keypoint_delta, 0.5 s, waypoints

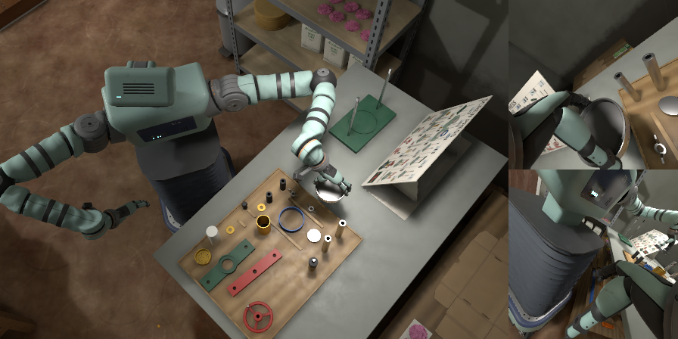R -503 1380 545, -7 96 26, 86 -7 51, 81, tips 13 -10 103, 18 89 104, 3 90 105. L 173 1288 575, -1 100 -1, -93 0 38, 81, tips 13 13 102, 18 -95 101, 3 -94 104. Base. Camera 1447, -5 89 45, 100 6 0

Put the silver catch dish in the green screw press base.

R500500500 L588473587507501503497499501t498485503i499513504m501513502 B500500500
